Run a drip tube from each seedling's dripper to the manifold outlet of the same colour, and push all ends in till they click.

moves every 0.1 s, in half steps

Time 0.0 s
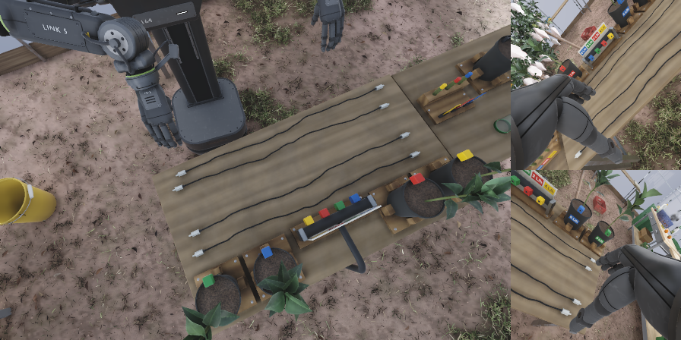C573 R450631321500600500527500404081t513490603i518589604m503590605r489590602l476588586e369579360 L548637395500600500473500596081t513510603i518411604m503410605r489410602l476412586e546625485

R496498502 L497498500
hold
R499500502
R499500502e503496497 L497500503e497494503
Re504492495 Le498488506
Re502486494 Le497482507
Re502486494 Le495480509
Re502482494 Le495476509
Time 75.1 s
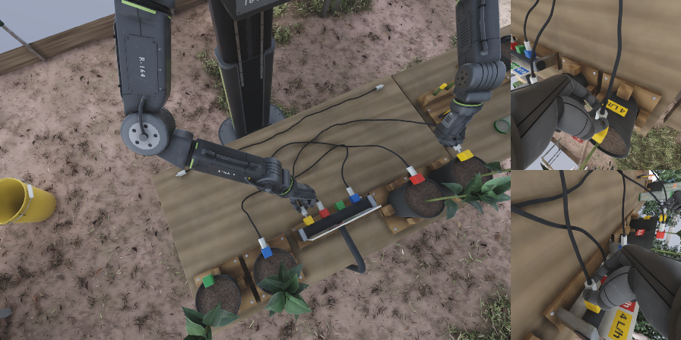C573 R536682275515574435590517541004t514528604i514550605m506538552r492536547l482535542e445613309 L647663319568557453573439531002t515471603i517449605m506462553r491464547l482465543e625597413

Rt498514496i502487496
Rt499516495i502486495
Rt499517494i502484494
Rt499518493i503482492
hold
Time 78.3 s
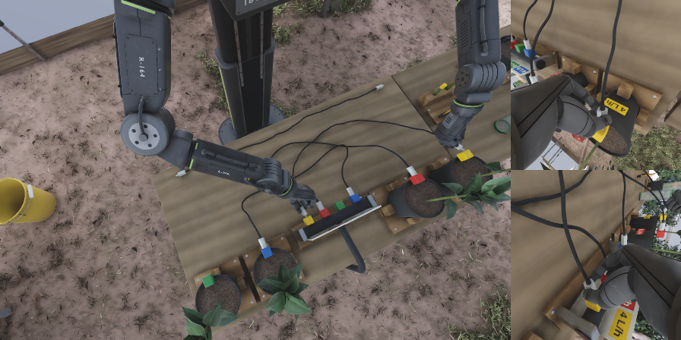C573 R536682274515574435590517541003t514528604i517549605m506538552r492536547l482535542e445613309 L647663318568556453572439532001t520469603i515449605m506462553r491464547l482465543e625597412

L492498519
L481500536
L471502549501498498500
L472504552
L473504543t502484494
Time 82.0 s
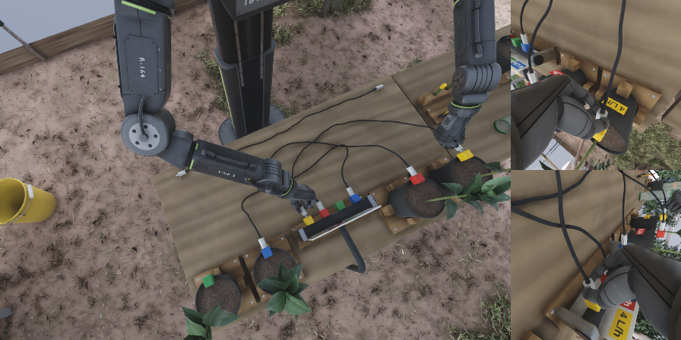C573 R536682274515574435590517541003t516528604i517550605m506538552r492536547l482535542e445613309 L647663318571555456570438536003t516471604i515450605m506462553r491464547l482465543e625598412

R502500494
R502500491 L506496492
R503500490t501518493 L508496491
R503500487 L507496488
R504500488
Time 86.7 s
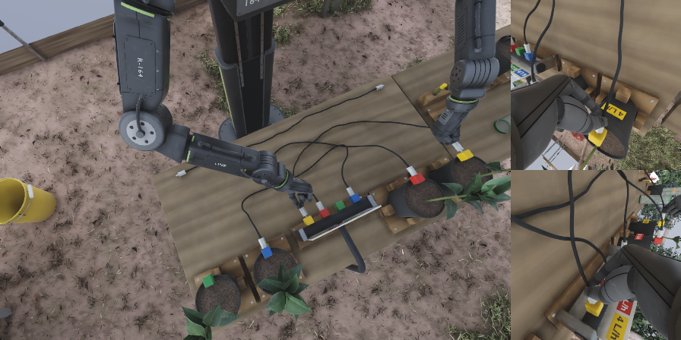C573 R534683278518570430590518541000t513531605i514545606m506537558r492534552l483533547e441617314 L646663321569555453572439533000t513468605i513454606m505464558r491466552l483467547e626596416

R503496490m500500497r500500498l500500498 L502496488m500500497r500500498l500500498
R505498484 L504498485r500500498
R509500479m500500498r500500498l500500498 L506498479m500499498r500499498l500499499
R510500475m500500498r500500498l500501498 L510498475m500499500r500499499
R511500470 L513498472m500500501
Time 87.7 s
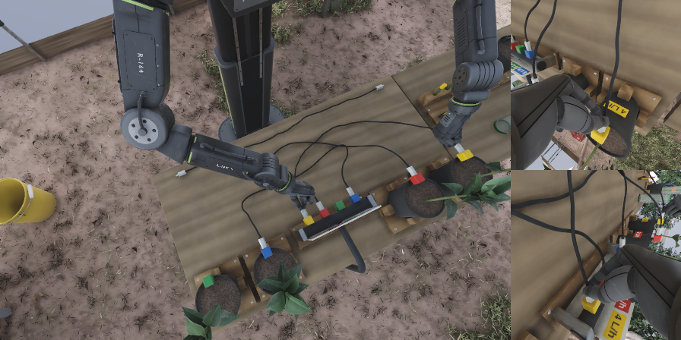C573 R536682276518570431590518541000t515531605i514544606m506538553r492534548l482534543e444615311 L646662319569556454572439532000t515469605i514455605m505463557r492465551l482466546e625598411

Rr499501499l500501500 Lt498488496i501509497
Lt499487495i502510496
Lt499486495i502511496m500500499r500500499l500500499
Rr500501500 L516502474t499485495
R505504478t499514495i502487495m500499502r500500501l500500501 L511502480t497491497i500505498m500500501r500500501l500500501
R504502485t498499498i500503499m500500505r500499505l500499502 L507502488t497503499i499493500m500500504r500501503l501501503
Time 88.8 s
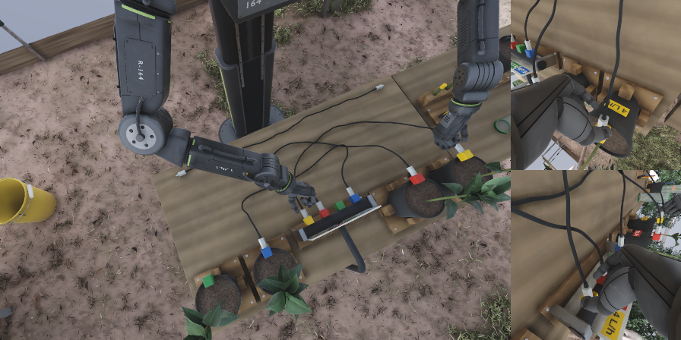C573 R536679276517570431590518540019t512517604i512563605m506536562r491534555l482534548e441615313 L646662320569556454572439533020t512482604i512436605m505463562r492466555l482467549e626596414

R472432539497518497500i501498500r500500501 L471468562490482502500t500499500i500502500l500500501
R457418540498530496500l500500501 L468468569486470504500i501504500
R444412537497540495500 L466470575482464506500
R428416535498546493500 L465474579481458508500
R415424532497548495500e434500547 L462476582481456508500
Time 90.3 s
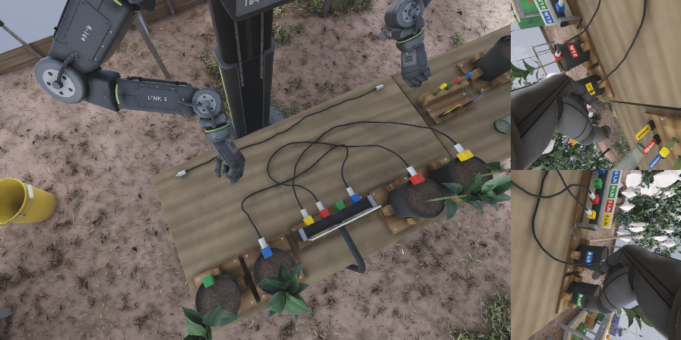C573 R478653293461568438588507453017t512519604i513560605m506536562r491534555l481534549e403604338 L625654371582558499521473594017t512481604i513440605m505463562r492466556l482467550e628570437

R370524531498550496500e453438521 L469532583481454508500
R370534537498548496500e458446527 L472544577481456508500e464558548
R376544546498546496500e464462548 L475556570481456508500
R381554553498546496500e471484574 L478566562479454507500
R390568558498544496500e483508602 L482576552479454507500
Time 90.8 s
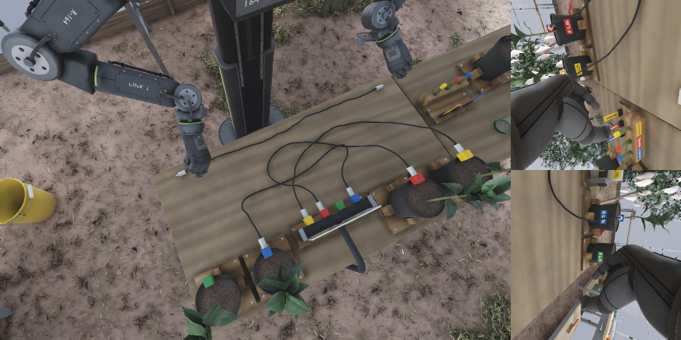C573 R453661301446570452568503427017t512519604i513560605m506536562r491534555l481534549e394594346 L620664386576563515491487599017t512481604i513440605m505463562r492466556l482467550e621581446

R398580557497544497500e496530623 L485582542481456508500e412600562
R413592551497542497500e514550627 L487584528481458508500e403598553
R430600539498542499500 L491582521484460507500e397594546
R452598525500536497500 L494576513485466506500e411582528
R472592513500528497500 L497570507488472506500
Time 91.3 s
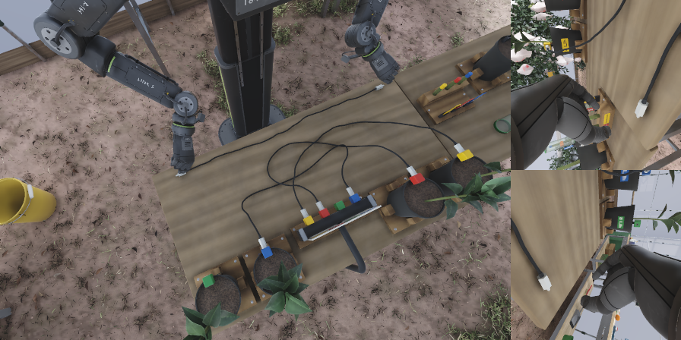C573 R437679310437570468545500411017t512519604i513560605m506536562r491534555l481534549e396603367 L618681392567569528464498593017t512481604i513440605m505463562r492466556l482467550e602601457

R485578506 L497562503492482504500
R493564502 L499554502
R497542500 L500536500
L500520500
hold
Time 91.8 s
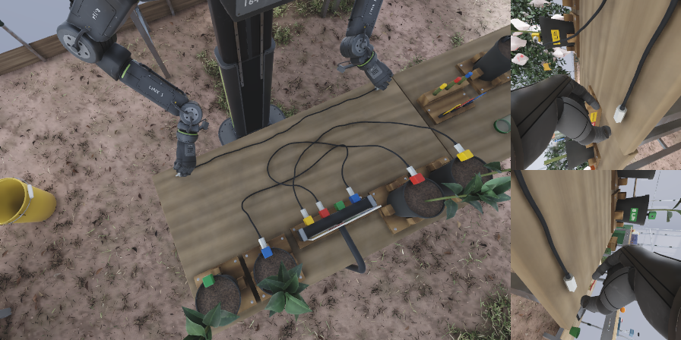C573 R436689310435570471541500409017t512519604i513560605m506536562r491534555l481534549e401610371 L617690392564571530458500591017t512481604i513440605m505463562r492466556l482467550e595609456

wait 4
L501500498
R501500498
L503500500
hold
hold
hold
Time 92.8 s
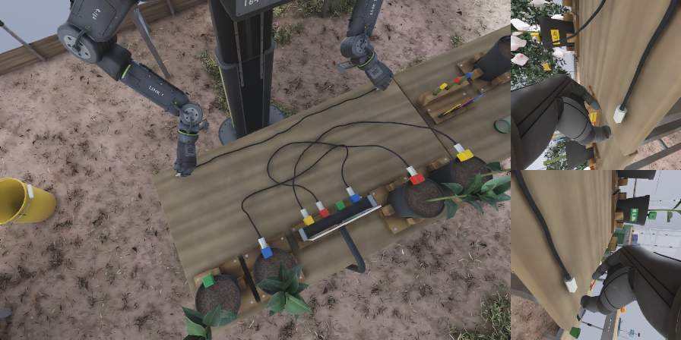C573 R436690310436571471541500409017t512519604i513560605m506536562r491534555l481534549e402610370 L618690392564571530458500591017t512481604i513440605m505463562r492466556l482467550e595609456

R502514501500502500500t500502500i500499500l501499501 L498514499t501498500
R502528501t500501500 L498526499
R503540503t501507499i501494499m500500499r500500499l501500500 L498538499498500499500t501493499i501506499m500500499r500500499l501500499
R502540501502502501500t500502500i500497500m500500501r501500500 L500538500t500498500i500503500m500500501r499500500l501500500
R502534501t500504499i500497500m499500500r500500499 L500534500t500496499i500504500m500501500r500500499
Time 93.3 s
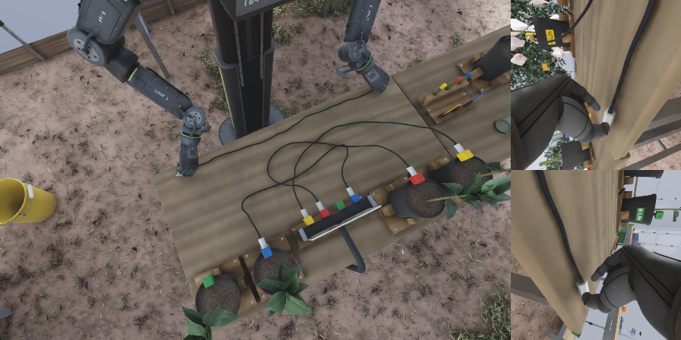C573 R436695310435570472540500408011t513523604i513556605m506536562r492534555l482533550e405614371 L618696392565571529458501591011t513477604i513443605m505463562r491466555l482467549e593612455

R500526500t499498501i499502501m500500501r500500501 L498526499t499502501i499498501m500500501r500500501
R500516500t500502500i500498500r499500500 Lt500498500i500501500r501500500
Rt501509498i501491498m500500498r500500498l500500499 Lt501491498i501508498m500500498r500500498l500500499
Rt500499500i499500500m500501500r500500501l500499500 L500502500t500501500i500501500m500499500r499500500l500500501
Ri499503501r500500501 Lr499500500
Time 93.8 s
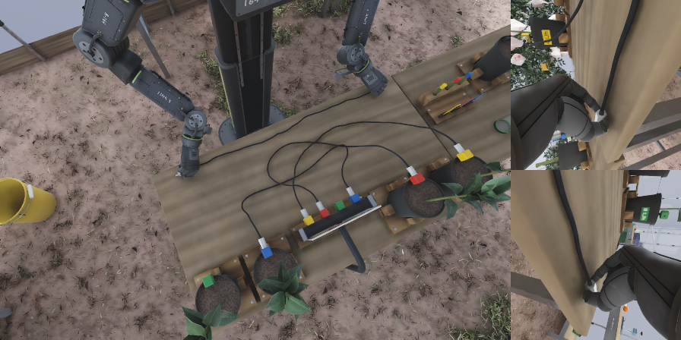C573 R436698310435570472540500408007t513525604i513554605m505536561r492534555l482533549e406616371 L618698392564571529458501591007t513474604i513445605m505463561r491467555l482467550e591614453

R500500500t499494501i499505501r500500501 Lt499506501i499496501m500500501r500500501
Rt500497501
Rt500505500i500495500 Lt500496500i500504500
hold
Rt500506500 Lt500495500
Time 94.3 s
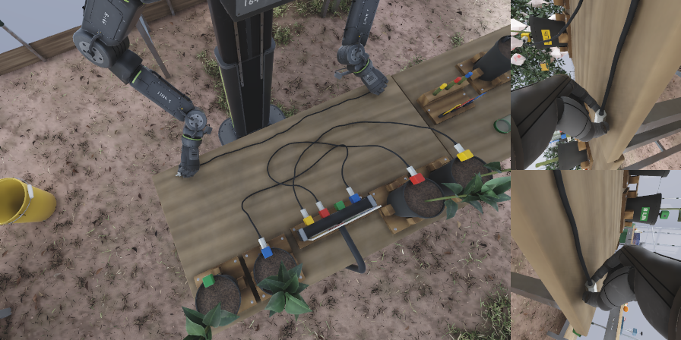C573 R436698310435570472540500408008t513525604i513554606m506537562r492534556l482532550e406616372 L618698392564571529458501591008t512475604i513446605m505464562r492466556l482467550e591614453

Rt500504500i501494500 Lt500496500i500504500
Rt500502499i500496499 Lt500496500i500504500
Rt501509497i502489497m500500499r500500498l500501499 Lt501500500i500501500
Rt502516494i503483493m500500497l500500498 Lt501493498i501508498m500500499r500500499l500500499
Rt502519493i503482493r500500497l501500498 Lt502486495i503514495m500500497r500500497l500500498
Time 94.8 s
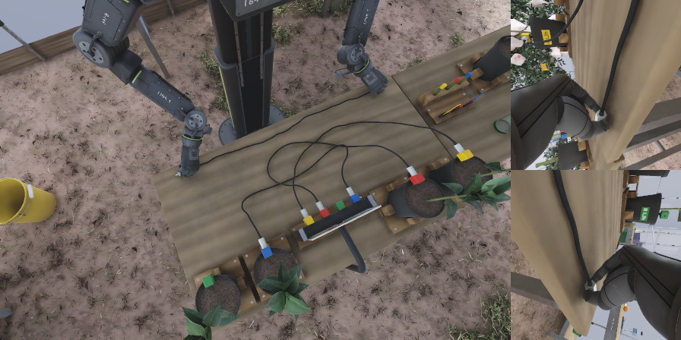C573 R436698310435570472540500408004t513527604i513550605m506537560r492534554l482533548e406616372 L618698392564571529458501591004t512473604i513448605m505464562r492466555l482467550e591614453

Rt502520493i503482493m500500497l501500498 Lt502481493i503518493
Rm500500497r500500498l501501498 Lm500500497l501500498
Rt502519493r500500498l500500498 Lt502481493i503518493m500500497r500500498l501500498
Rm500500497r500500498l500500498 Lr500500498
Lm500500497r500500498l500500498
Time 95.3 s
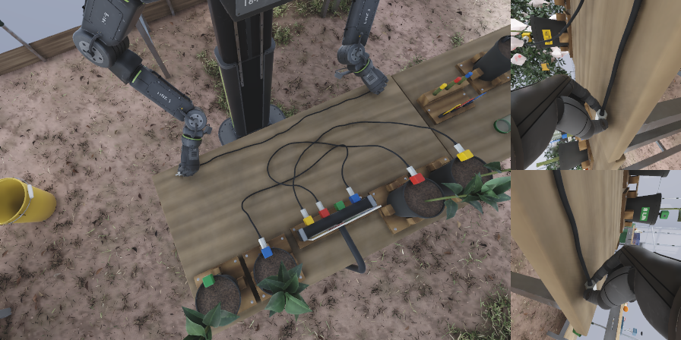C573 R436698310435570472540500408003t513528604i513550605m506537557r492533551l482533546e406616372 L618698392565571529458501591002t513471604i515450605m505463557r492467552l483467547e591614454

Rm500500498r500500498l500500498 Lr500500498l500500498
Rm500500498r500500498l500501498
Lm500500498r500500498l500500498
R501498498 L497502500
R501486498m500501498r500501499l500501499 L498488499
R501468496500498500500 L502468494t504481493m500499499r500499499l500499499
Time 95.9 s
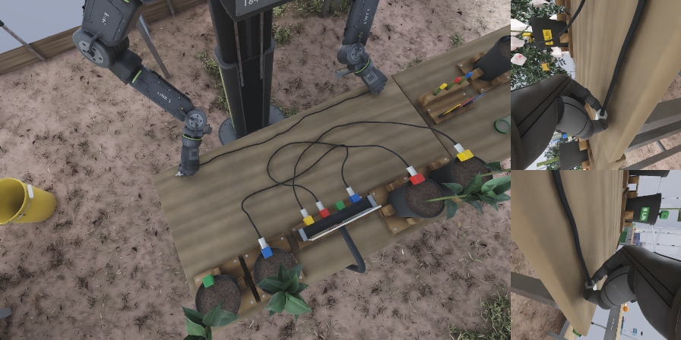C573 R436698310435570472540500408003t513528604i513550605m506538554r492534548l482534543e406616372 L618697392565571529458501591002t512471604i517450605m505463554r492467549l482467544e592613454

R503448493500492503500 L508438486502506501500
R505434491502482507500 L512412479503514500500e555442511
R507424488506472512500r499501499e455444464 L515390468504524498500e577420506
R508414483506464515500e449432452 L518376458504532498500i499518492m500500499r499499499l500499499
R508410481508460519500e448424440 L514374444504538498500
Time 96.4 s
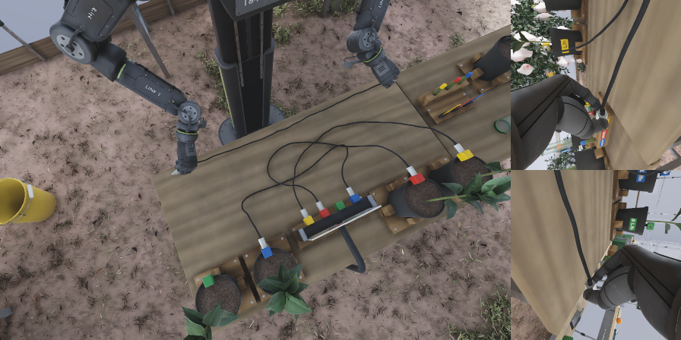C573 R437685308435568465551505414003t513528604i513550605m506538552r491535547l482535543e399607367 L620680387567570523468499595002t513471604i517450605m505462553r492466548l482465543e603602455

R508408481508458519500e450416434 L505378433504540498500
R509408479507458521500e456410424 L486396415504540498500
R509410476508458519500e465404416 L470414399504540498500i502517493r500499500
R512414466508458519500e475400406 L452436387504540498500
R518420455508458519500e489400396 L441452381504540498500
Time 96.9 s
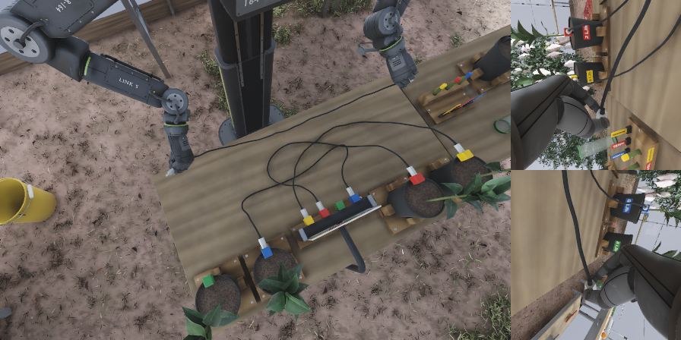C573 R439666303439562450573517433003t513528604i513550605m506538552r491535547l482535543e390588351 L618660370572569506495496600002t515471604i514450605m505462552r491464547l482465543e615591449

R525432443505458519500 L429466381504542498500
R528444433505458519500 L420474385504542498500
R528458427508458519500 L412482389504546498500
R529470426508458519500 L403486394506546499500
R529480426508458519500 L395492401506548499500
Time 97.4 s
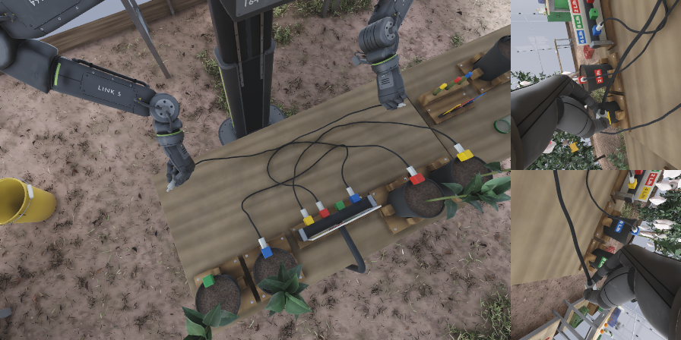C573 R444655291447557437585529456003t513528604i513550605m506538552r491535547l482535543e392572333 L604655348573568489521493597002t516471604i514450605m505462552r491464547l482465543e611608439

R528488427506458518500 L389496406506550499500
R525494430506458518500 L385500413504550501500t499482493
R524498432506456518500 L383504416504552501500
R524502435508456519500 L383512419504552501500
R524504435508456519500 L384520420504552498500
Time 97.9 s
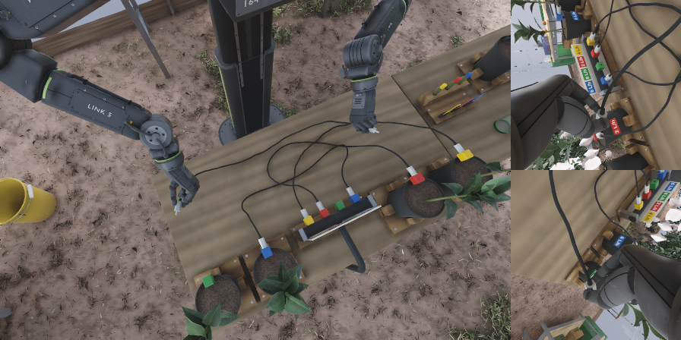C573 R450654276460554426589543484003t513528604i513550605m506538552r491535547l482535543e392574332 L581654329566568469552488585002t515471604i514450605m505462552r491464547l482465543e605621422

R526506436506456518500 L389532421506552499500
R526510436506456518500 L394542421506550499500
R526514436506458518500 L406558419504550501500
R526518436506458518500 L421572419504550501500
R526520439507460516500 L444582422504546501500
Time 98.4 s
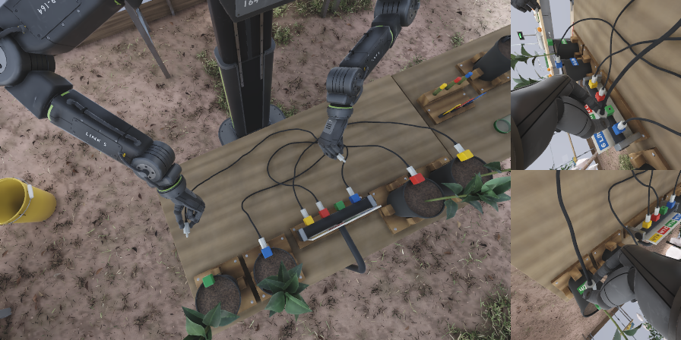C573 R456656261478554419582556514003t513528604i513550605m506538552r491535547l482535543e396583330 L558664310551569449580484558002t515471604i514450605m505462552r491464547l482465543e599626404

R525520443506464515500 L466586427504542501500
R524522448504472511500 L485580439504530501500
R523522455502478510500 L496574451502518501500
R520522462 L502562466
R517520470 L503548477500504500500
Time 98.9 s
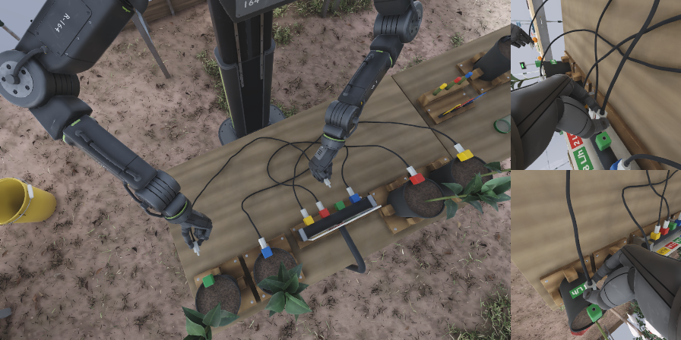C573 R461661249489556418573561531003t513528604i513550605m506538552r491535547l482535543e402591324 L554679297541570441589483541002t515471604i514450605m505462552r491464547l482465543e597626391

R512514482 L503530490
hold
hold
hold
hold
hold
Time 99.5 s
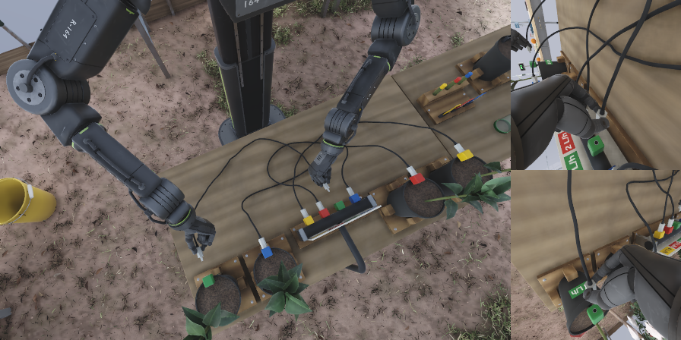C573 R462663247489556417572561532003t513528604i513550605m506538552r491535547l482535543e405594323 L554683295540570441590483540002t515471604i514450605m505462552r491464547l482465543e595626390

Lt499482493
R501496506
hold
hold
hold
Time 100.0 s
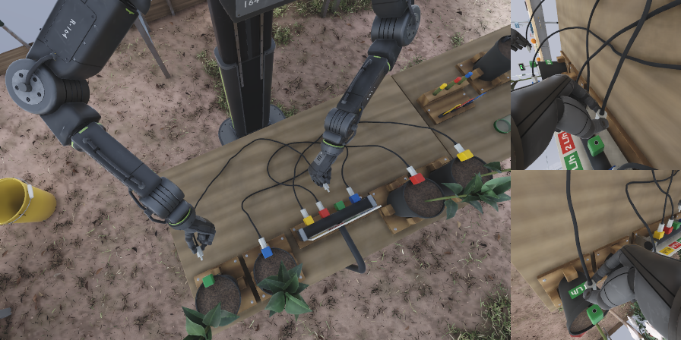C573 R462663247489556418572561532003t513528604i513550605m506538552r491535547l482535543e404594323 L554683295540570441590483540002t514471604i514450605m505462552r491464547l482465543e595626390

hold
R505498491500498500500 L508496493502500501500
R508496481502498501500 L515494484
R512494469 L524492473503500503500
R516494464502496501500t500518493i503482492r500501500 L526494467
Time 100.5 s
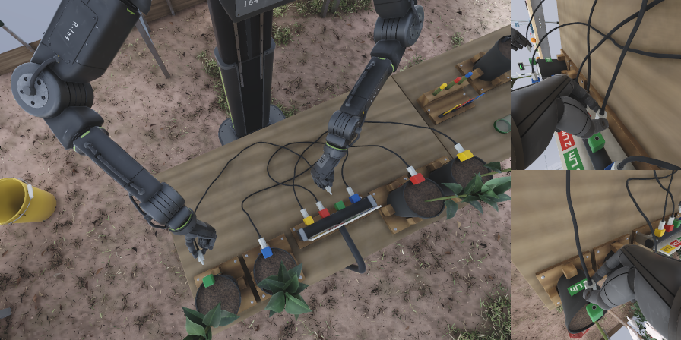C573 R463663244490556418572561533003t513528604i513550605m506538552r491535547l482535543e406595322 L556683293540571442590483540002t513471604i514450605m505462552r491464547l482465543e597625387

R513494467 L524494470
R512496476 L515496478
R507496488500500500500 L509496489
hold
L502498501500498500500
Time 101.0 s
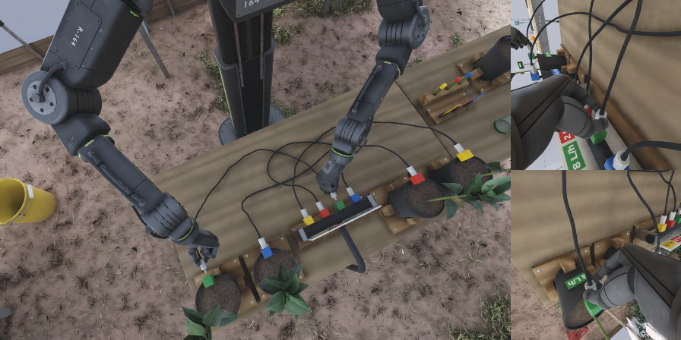C573 R465663239491557418571561534003t513528604i513550605m506538552r491536547l482535543e410596319 L559682288539572442590483540002t513471604i514450605m505462552r491464547l482465543e598623383

hold
R502498501
hold
hold
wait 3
R502498501 L501498498
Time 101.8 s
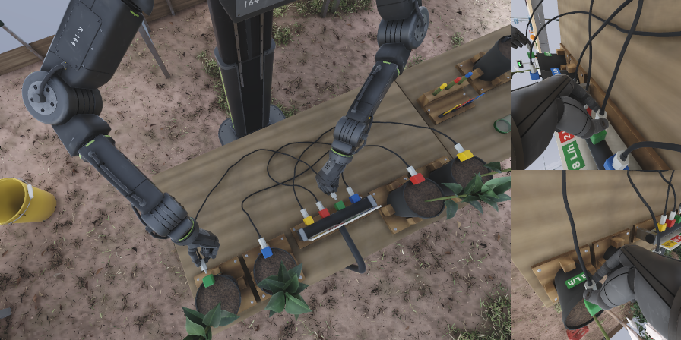C573 R465663239491557418571561534003t513528604i513550605m506538552r491536547l482535543e410597319 L559682288540572443590483541002t513471604i514450605m505462552r491464547l482465543e597623383

R503498500502502501500 L502498494500502500500
R503498497 L503498493
R504498495 L505498494
R505498494 L505498494
R505498494 L505498494
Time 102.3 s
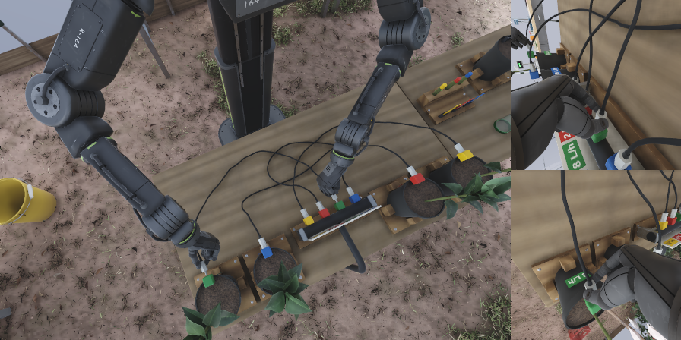C573 R465663238490557419571561534003t513528604i513550605m506538552r491536547l482535543e411597318 L560682287539572442590483540002t513471604i514450605m505462552r491464547l482465543e598622382

R505498494 L505498494
R505498494 L505498494
R505498494 L506500492
R506498492 L508500491
hold
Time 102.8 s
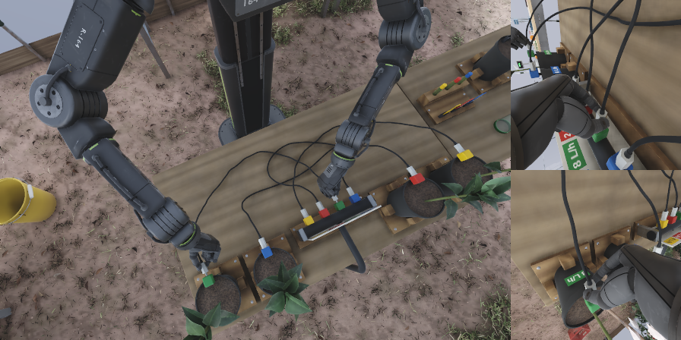C573 R466662237490557419571561534003t514528604i513549605m506538552r491536547l482535543e412598317 L560682286539572442590483540002t515471604i514450605m505462552r491464547l482465543e597622380

hold
hold
R504498495 Lt497482493
R505500494 L508502493
R506500492
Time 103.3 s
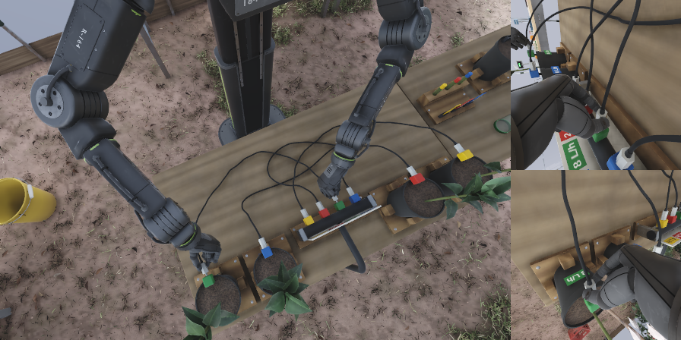C573 R466662236490557419571561534003t514528604i514549605m506538552r491536547l482535543e413598317 L560682286539572443590483540002t515471604i514450605m505462552r491464547l482465543e597622380

R506500489 L509502492
R506498489 L510502490
R507498488 L510500488
Ri503484493
hold
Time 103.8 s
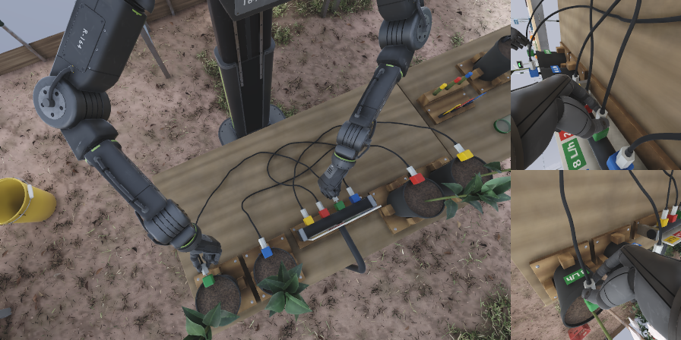C573 R467662236490557419571561534003t515528604i515549605m506538552r491536547l482535543e414599316 L560682285539572443590483540002t515471604i514450605m505462552r491464547l482465543e597621379

hold
hold
hold
R504500495t498510497i499491497 L508502493t498491497i501509497
R503500497t500499500i499500500 L505500497t500501500i500501500
Ri500501500 L504500498i500499500
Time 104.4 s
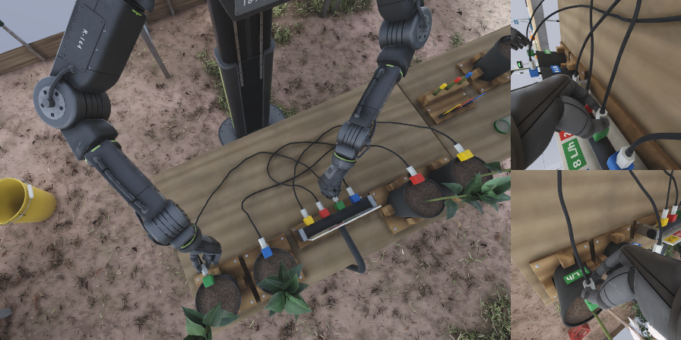C573 R467662235490557419571561534004t516527604i516550605m506538552r491536547l482535543e414599316 L560682285539572442590483540003t515472604i514449605m505462552r491464547l482465543e597621379

R502498501t500498500i501501500 L502500501t500502500i500499500
R498498512498500499500i501501500 L497500510497500500500t500502500i500498500
R493498525 L491500521496500499500
R488498531496502499500 L487500528
R488500531 L487500528494500498500t499501500i499500500m500501503r500501502l500500501
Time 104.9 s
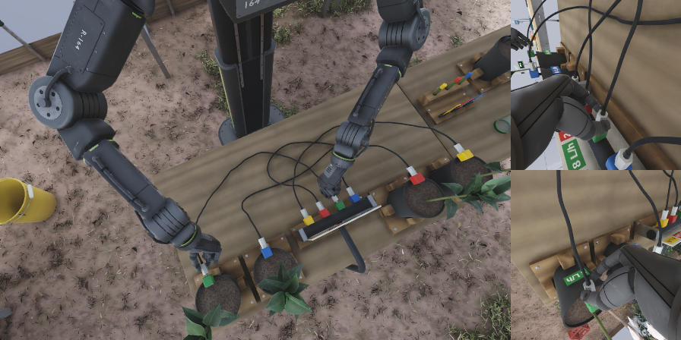C573 R466663237490557418572561534007t516525604i517552605m506538552r491536547l482535543e411598318 L560682286539571441590483540007t515474604i514446606m505462552r491464547l482465543e597623382

R492500522 Li499500500m500501506r500501503l501502504
Rt499499500i499500500m500499501r500499501l500500501 L497500510t498501500i499499500m500501507l500501503
Ri498501500m500499505r500499504 Lm500500506r500501505l501502505
Rt498499500i498502500m500498506r500499503l500499503 Lt499501500m500500504
Rt498499500i498502500m500499506r500499506l501497504 Lr500501504
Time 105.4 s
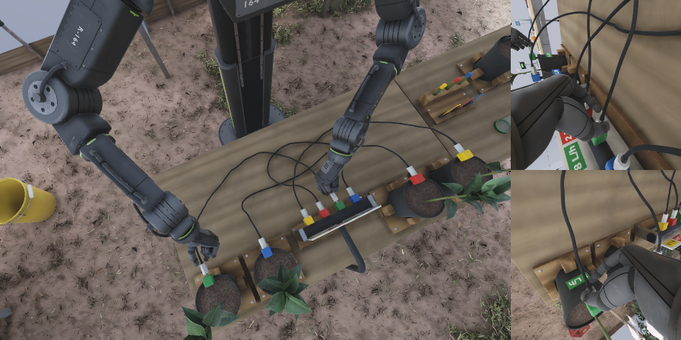C573 R465663239489556418572562532008t515525604i515553605m506537556r491535550l482535544e409597319 L559683288540570440590483540008t513475604i513445606m505464561r492466553l482467548e597624385

Ri498501500m499500505l501498505 Lm500500502r500500502
R500498503i498501500 Lr500500502l500500501
Rt499503500i499499500m500500503r500500502l500500503 Lt500498500i500503500
Rt499505500i500496500 Lt500495500i500505500
Rm500500501 Li500506500
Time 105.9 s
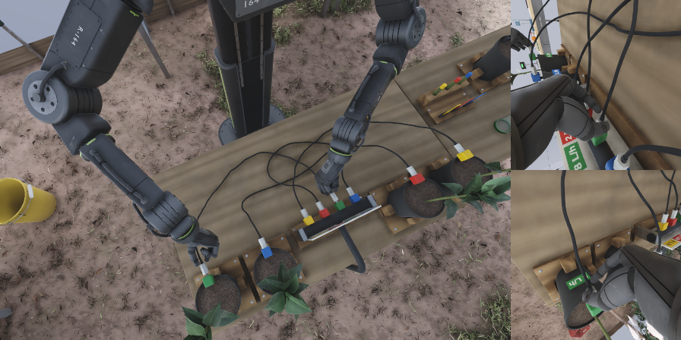C573 R465663239489556418572562532006t513526604i513553605m505536562r491534555l482532550e409597319 L559683289540570440590483540006t513474604i513447606m505464562r492466556l482467550e597624385

Rt500504500i500495500 Lt499496500i500506500
Rt500504500i500495500 Lt500496500i501506500
Rt500504500i500495500 Lt499496500i500501500
Rt500504500i501495500 Lt500498499i501505498
Rt500502500i500499500 Lt500492498i501510497m500500498r500500498l500500499
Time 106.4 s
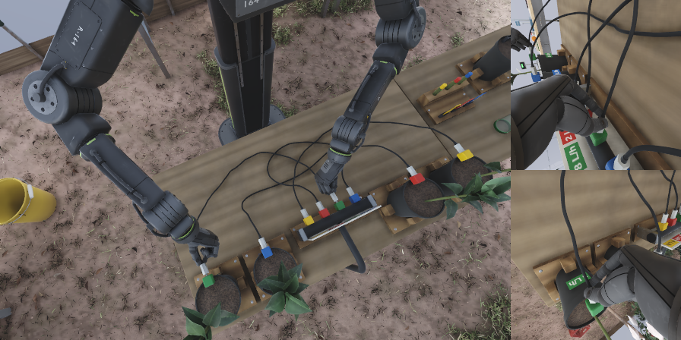C573 R465663240489556418572562532000t513531605i513547606m505536562r491534555l482532550e409597319 L559683289540570440590483540000t513470605i513452606m505464562r492466556l482467550e597624385

Rt501508497i502491497m500500499l500501499 L502500501t501492497i502511496m500500497l501500498
Rt501515495i503484494m500500497r500500497l501500498 Li502510497r500500497
Rt502520492i504480491 Lm500500497l501500498
R502496501m500500497l501500498 L503498500m500500497r500500498l500500498
R504496498m500500497r500500498l501500498 L504498498r500500498l500500498
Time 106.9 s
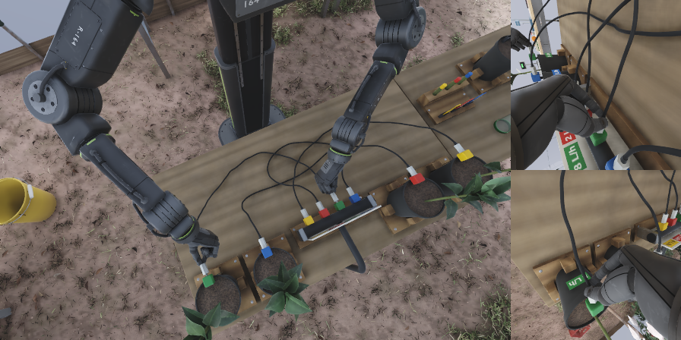C573 R465663240489556418572562532000t512532604i514546606m505537559r492534553l483533548e409597319 L559683289540570440590483540000t513470604i514455606m506464558r492466552l483467547e597624385

R507496495r500500498 L505498494m500500497r500500498l500500498
R509498489m500500497r500500498l500500498 L506498489t500491497i501509496r500500498
R510498485r500500498l500500498 L510498485t500489497i501511496m500500497r500500498l500499498
R512498479 L512498479t500487496i501513495r500499498
R513498474m500500498r500500498l500501498 L514500476t500485495i502514494m500499498
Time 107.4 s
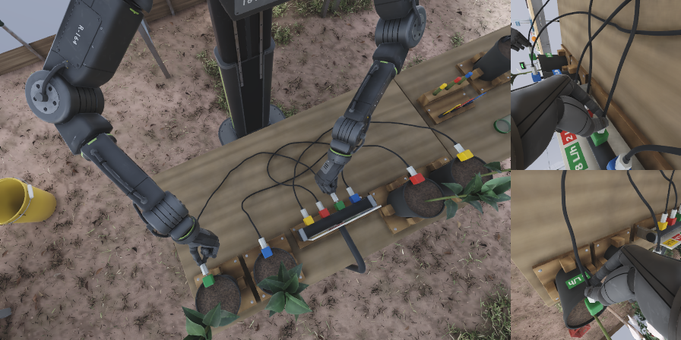C573 R465662239489556418572562532000t513532604i514546606m505537556r492534550l482533545e411598319 L558682288540570440590483540000t514470605i514456605m506464554r492466549l482467544e596623383

R515500471 L518502471t500483494i503516493r500499498l500499499
R516502467 L521504468t500481493i503517492m500499499
R516504467m500501498r500501499l500501499 L522504466r500499499
R514500470 Lt498486495i502513495
L522504469t496492497i500507497m500500501
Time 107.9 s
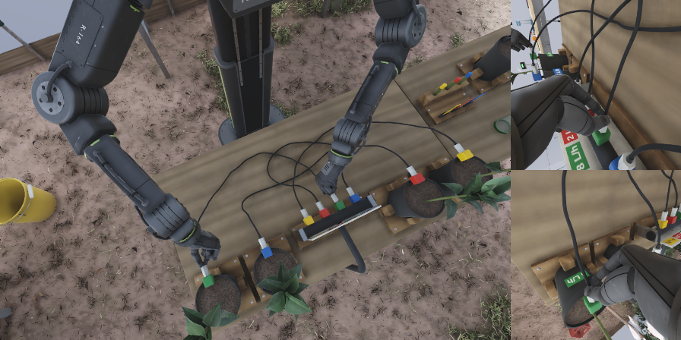C573 R466662238489556418572562532000t513533604i514546606m505538553r492534548l482534543e413599317 L559681287540570440590483540000t519469605i518456606m506462553r492465548l482466543e596622381

Lm500500503r500500502l500500502
Rr500501499l500501500
Lm500501503r500500503
R514502470
Lt496491497i500509497l501501501
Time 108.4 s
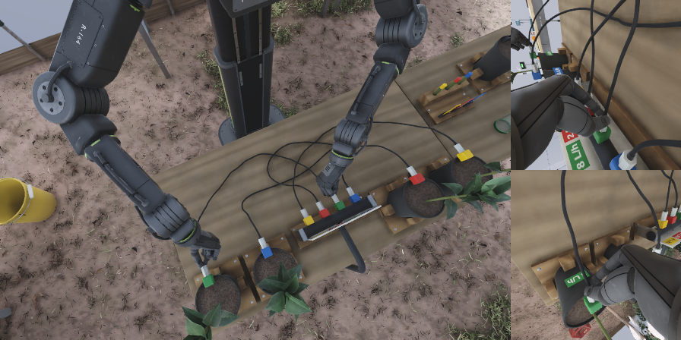C573 R466662238489556418572562533000t513532604i514546606m505538553r492535547l482535543e413599317 L559681286540570440590483540000t517469604i515456605m506463557r492465551l482466545e596622380

R513500474t501516494i503484493m500500501 L515506478t496492498i500507498m500500501
R509500482t500504497i501496497m500500502r500500501l500500502 L510504485t496500500i499498500m500500503r500500502l501501502
R506500489t499491500i499509500m500500505r500499504l501497504 L508502491t496508500i498487500m500500505l500501502
R504500495t498487500i498514500m500499505r500499507l501498506 L504500495t496511500i498483500m500500505l500501502
R499494504t498486501i498516501r500499506 L500492503t495512500i497481500r500500502l500501502
